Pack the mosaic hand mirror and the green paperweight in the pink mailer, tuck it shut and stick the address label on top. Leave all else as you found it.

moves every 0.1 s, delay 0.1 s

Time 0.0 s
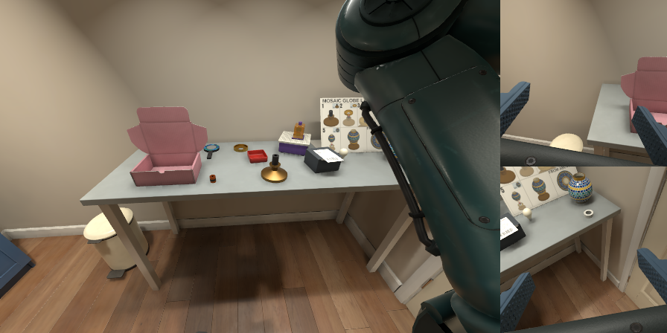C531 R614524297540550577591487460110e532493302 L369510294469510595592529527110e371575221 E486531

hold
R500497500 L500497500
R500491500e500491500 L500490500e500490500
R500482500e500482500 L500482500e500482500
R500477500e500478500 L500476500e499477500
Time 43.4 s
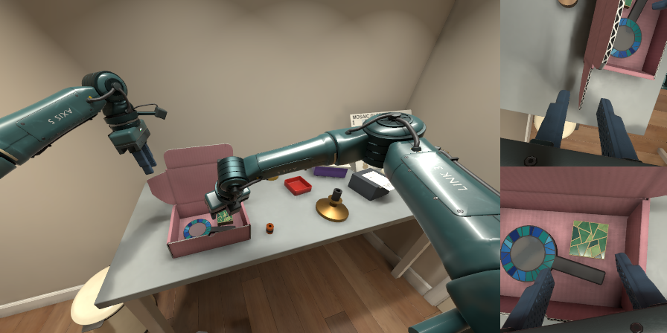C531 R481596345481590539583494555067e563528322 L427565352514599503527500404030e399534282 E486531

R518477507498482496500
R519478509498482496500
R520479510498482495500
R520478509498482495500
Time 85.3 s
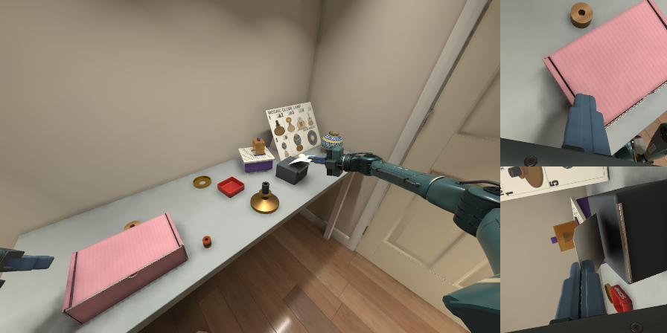C531 R565585410430526567518597482000e607554300 L401581294507587549599500486000e367543198 E486531

R477461483500490499500
R469466479500489499500
R462475476500487499500e502486499
R458485474500487499500e500489501
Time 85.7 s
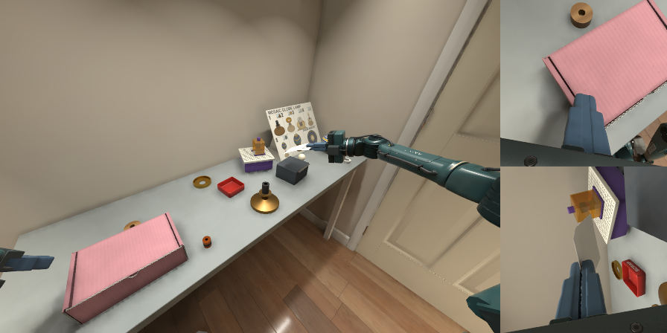C531 R556568403423527557522596485000e610546298 L401581294507587549599500486000e367543198 E486531

R455493473500487500500
R453498471500487499500
R453499470500487499500
R453499470500487499500
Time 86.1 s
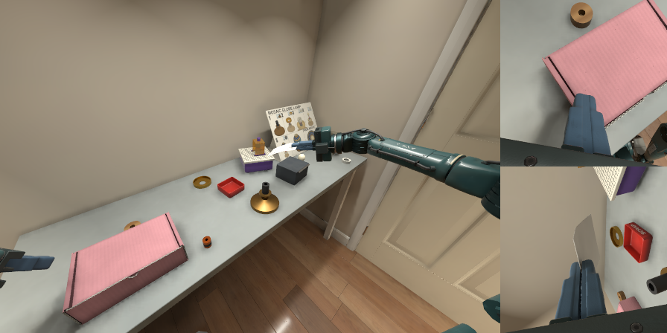C531 R537565391414528542526596489000e610544299 L401582294507587549599500486000e367543198 E486531

R453500471500487500500
R453500471500487500500
R453501470500487499500
R453500470500487499500e485495513 Le500501500
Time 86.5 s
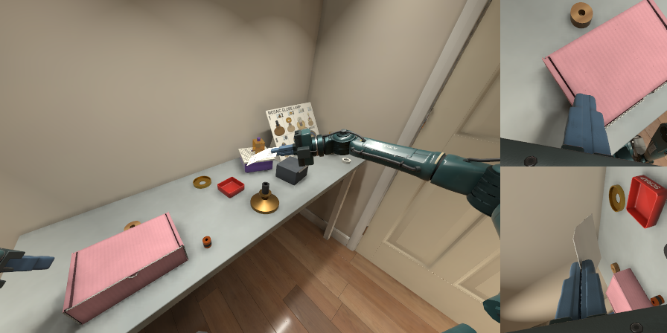C531 R517565379407529524528596494000e606544302 L401582294507587549599500486000e367543198 E486531

R453499470500487499500
R454499470500488499500
R455500470500488499500
R455500470500487499500
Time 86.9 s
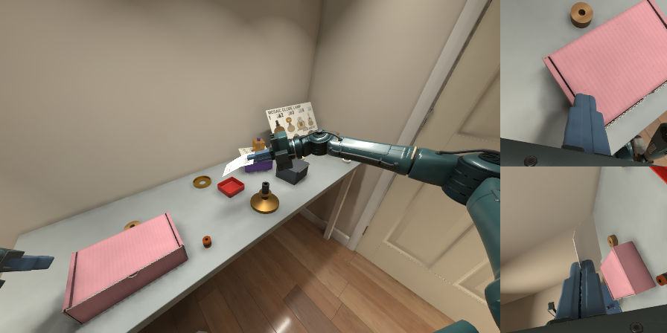C531 R496564366405530507530595500000e599542308 L401581294507587549599500486000e367543198 E486531

R454500470499487499500
R455500471499488499500
R455500471500487499500
R455500470500487500500
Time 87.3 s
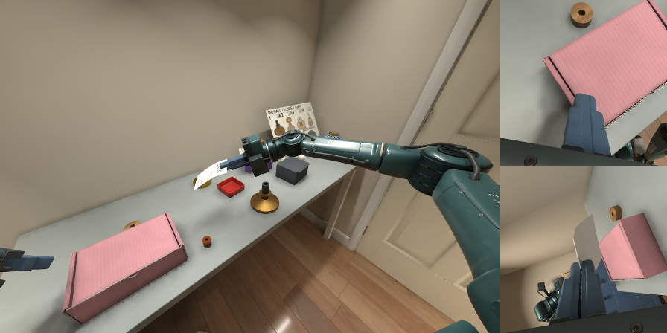C531 R476564353406532488532595505000e587542316 L401581294507587549599500486000e367543198 E486531

R455500470500488500500e461496514
R456500471500488499500e460497512
R455500471500488499500e456498510
R456503471500488499500e454502508
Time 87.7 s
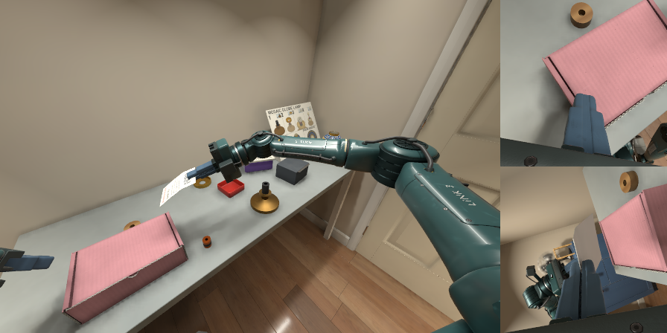C531 R456564341410533471531594511000e571541322 L401582294507587549599500486000e367543198 E486531

R459508473500487499500e454508505
R463516475500488500500e455511502
R468526478500488500500e458516498
R473530482500489499500
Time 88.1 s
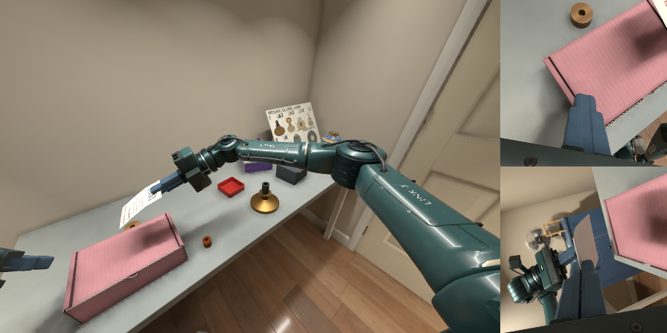C531 R438568329418534454529594517000e551544324 L401582294507587549599500486000e367543198 E486531

R480525487500492499500
R487518491500495500500
R494508496
hold
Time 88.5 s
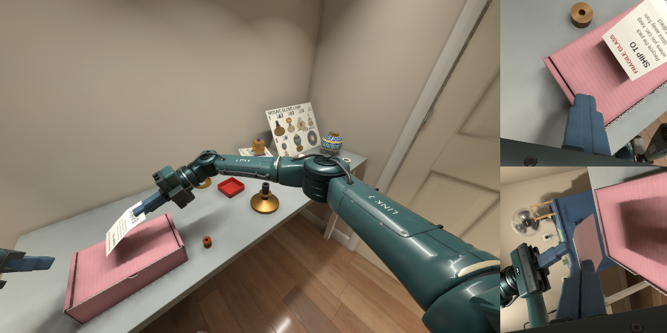C531 R429579323425534444528594520000e537551322 L401582294507587549599500486000e367543198 E486531

hold
hold
E502500
E519504
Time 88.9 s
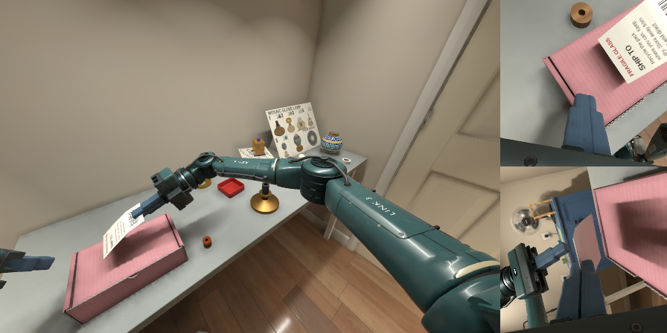C531 R429580323425534443528594520000e537551321 L401582294507587549599500486000e367543198 E486531

E548511
E582519
E607525
E615527
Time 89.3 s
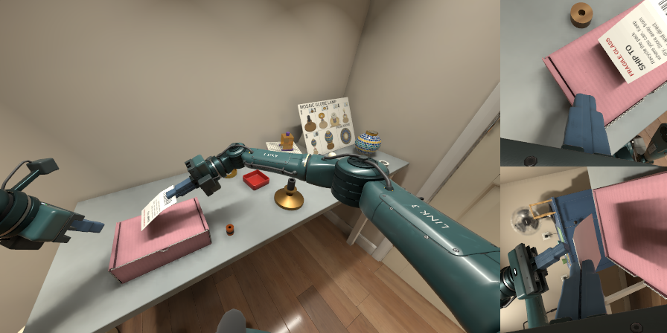C534 R451578336414534461531594514000e556550311 L418581314518587547594500465000e364542228 E498534

E603524
E572517
hold
hold
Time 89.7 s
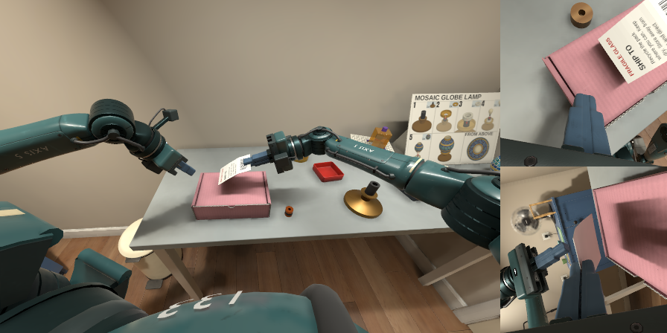C539 R499576347406534499534594500000e585548282 L459579340535587535572500430000e375539283 E522540

hold
hold
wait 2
R500502500 L501500500
R498507500 L506503501
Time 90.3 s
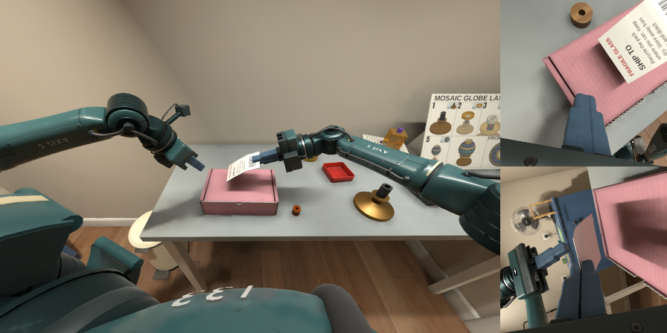C540 R503576347406534502534594499000e587548279 L463578341536587534569500428000e377539287 E524540

R496513500 L512506501
R494520500 L520510502
R494525500 L526513502
R499524500 L528514503
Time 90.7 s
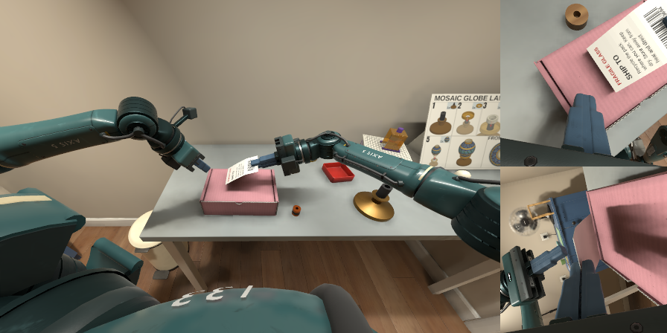C540 R501581347406534502534594499000e585551280 L468581342536587534569500428000e380539292 E524540

R505521500 L527515503
R507519500 L523517505
R506517500 L517519507
R504512500 L512520508
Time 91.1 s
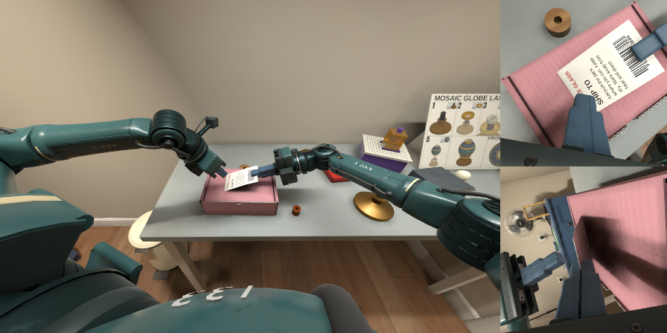C540 R503591347406534502534594499000e584557279 L479588343536587534569500428000e387540304 E524540

R503509500 L508519508
L505515505
L502511502
R500500500 L500508500
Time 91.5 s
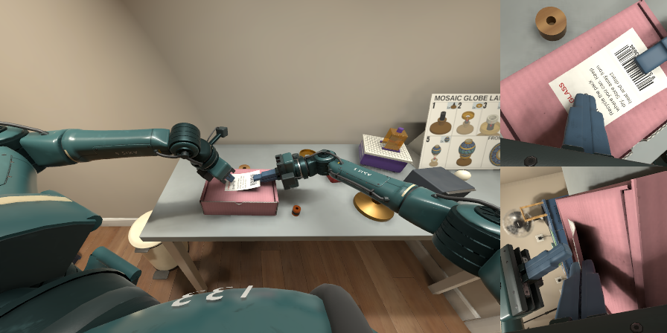C540 R504595347406534502534594499000e583559279 L483596346536587534569500428000e391542308 E524540

L499507500
hold
L500503500
L500503500
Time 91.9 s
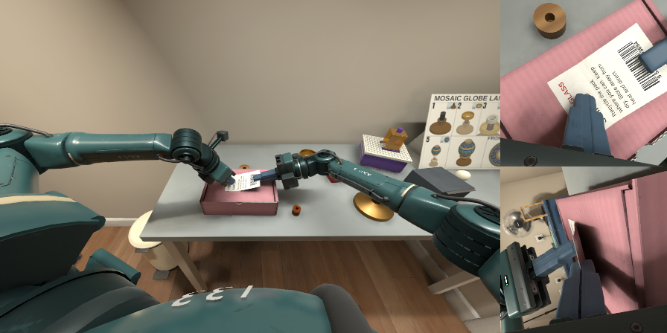C540 R504595347406534502534594499000e583559279 L483598346536587535569500428000e391543308 E524540

hold
hold
R500500500499499500500 L500505500
L500506500
hold
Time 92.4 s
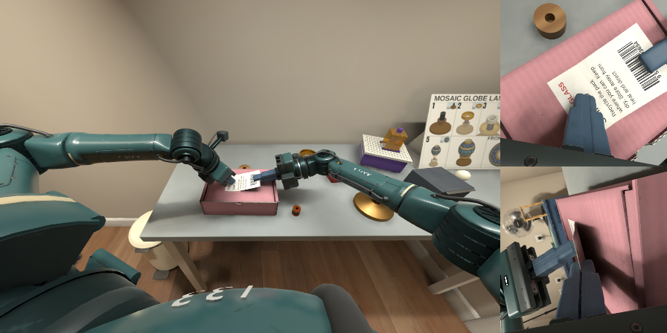C540 R504595347406535502534594499000e583559279 L483598346536586535569500428000e391543309 E524540

hold
hold
R500500500499500500515
hold
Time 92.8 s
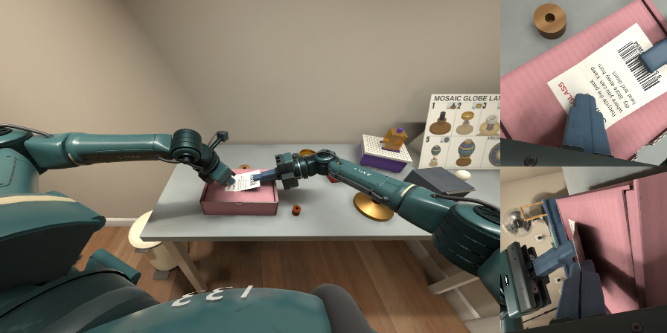C540 R504595347406534502534594500000e583559279 L483598346536586535569500428000e391543309 E524540

hold
hold
R505499500
R512496500
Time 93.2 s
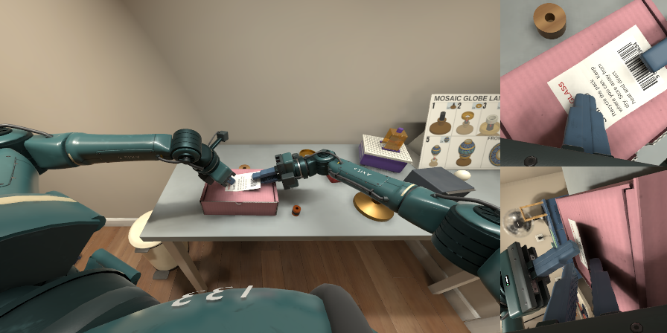C540 R504595347406534501534594499015e583559279 L483598346536586535569500428000e391543309 E524540

R518494501
R519494501
R521490501 L500500500
R525483501 L500491500
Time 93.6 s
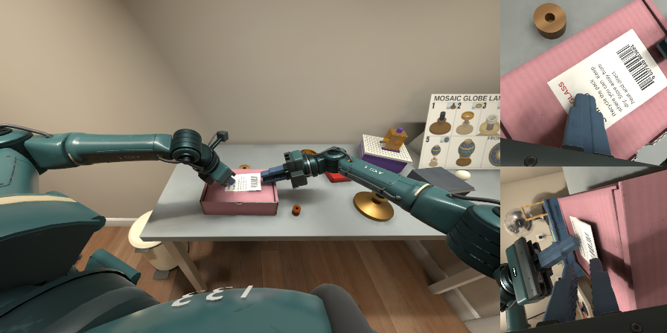C540 R511592347406534501534594499015e587557278 L483598346536586535569500428000e391543309 E524540

R529477500 L509486500
R532474499 L526490499
R534473500 L530499499
R534473500500499500500 L516506500
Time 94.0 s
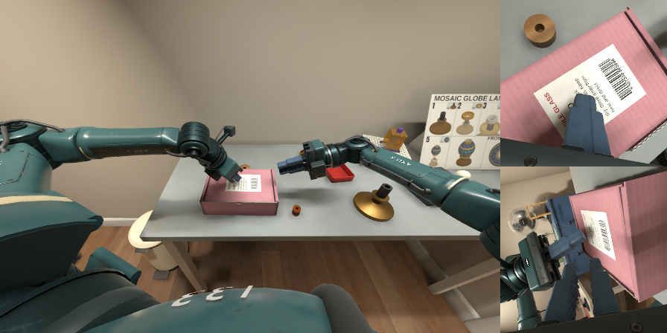C540 R524582346406534502534594499015e594552275 L490594346536587534569500428000e395543312 E524540

R528477499 L503510500
R517485500 L499512500
R509493501500500500500 L500511500
hold
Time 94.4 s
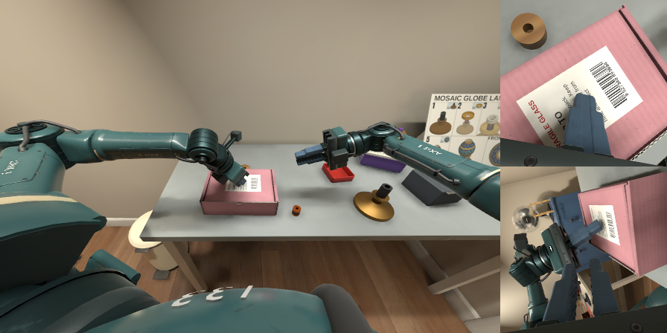C540 R535574346406535501535594499015e598548273 L492598346536587535569500428000e399544316 E524540

L500500500e501497501
Re500497501 L500491500e501493500
L510486499
L527490499
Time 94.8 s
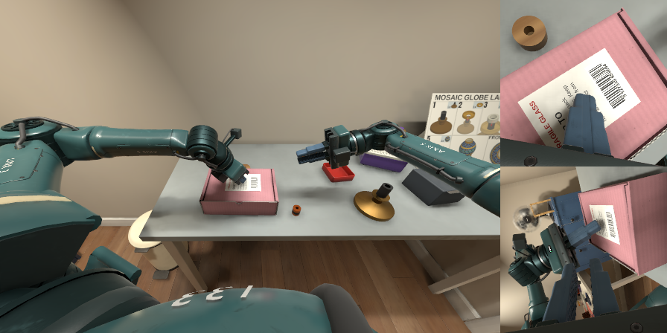C540 R535573346406534501534594499015e599546272 L493595346536587535569500428000e399543315 E524540

L531499500
L517506500
L503510500
L499513499
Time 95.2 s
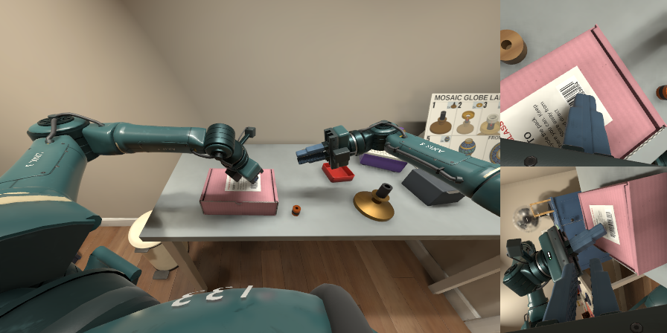C540 R535573346406534501534594499015e599546272 L502596346536587534569500428000e407543322 E524540

L500511500
hold
hold
hold
hold
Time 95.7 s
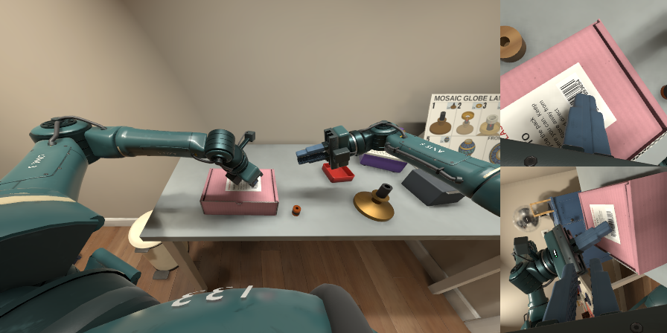C540 R535573346406535501535594499015e599546273 L502598346536586535569500428000e407545322 E524540

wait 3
R500501501500500500535 L500502500499500500540
L500498500499500500540
L499491499500500500540
L497482498500500500540
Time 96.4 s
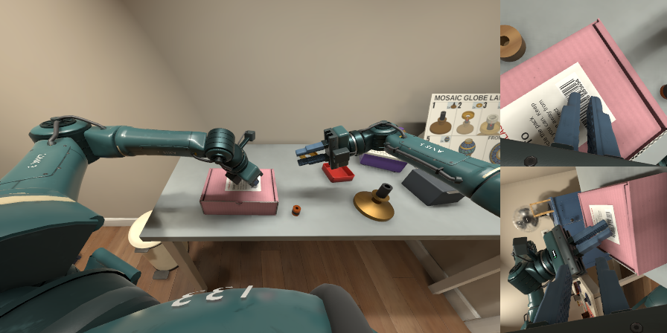C540 R535573346406534501534594499031e598546273 L502597346536587534569500428014e407545322 E524540

L490477494500500500532
L482475489
L475474484
L470473482
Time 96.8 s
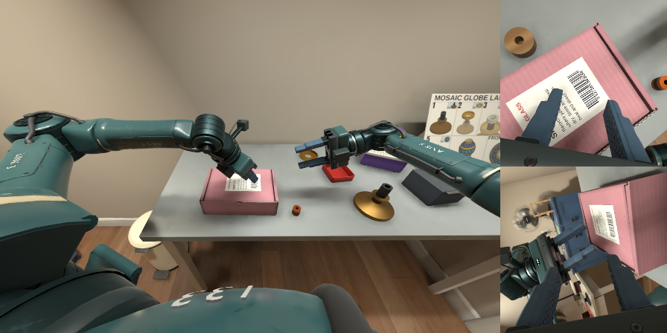C540 R535573346406534501534594499050e598546273 L496587342536587535569500428049e403541319 E524540

L468473481
L468473480
L468474480
L471476482
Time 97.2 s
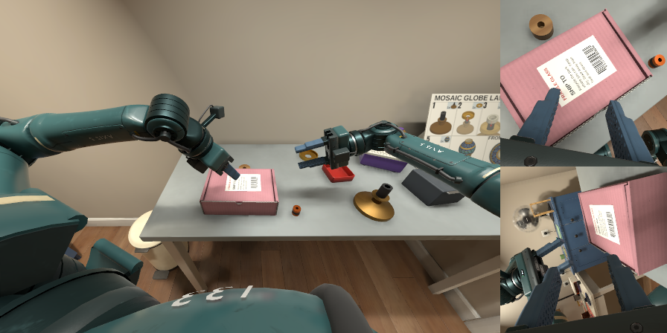C540 R535573346406534501534594499050e598546273 L483575334536586535569500428050e390538307 E524540

L478482487
L486488492
L493494496
hold
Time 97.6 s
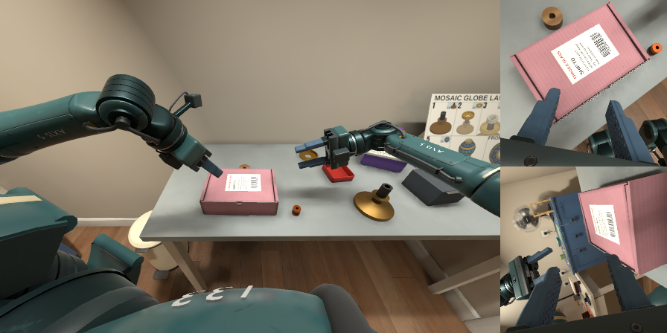C540 R535573346406534501534594499050e598546273 L474568329536586535569500428050e383537297 E524540

hold
hold
hold
hold
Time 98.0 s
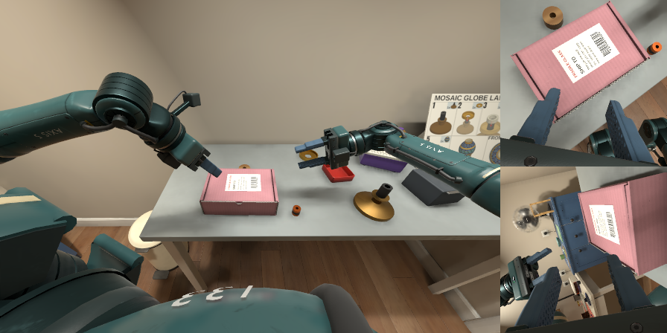C540 R535573346406535501534594499050e598546273 L474568329536587535569500428050e382537296 E524540

hold
hold
hold
hold
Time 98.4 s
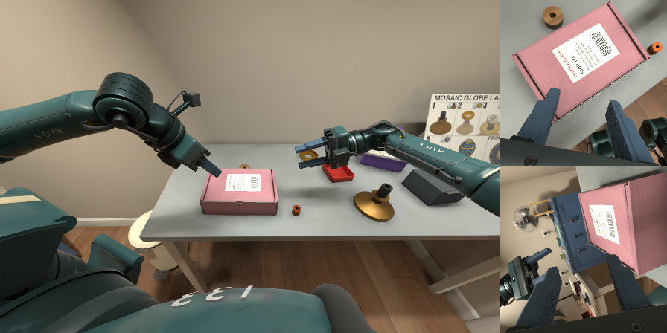C540 R535573346406535501535594499050e598546273 L474568329536587535569500428050e382537296 E524540

done
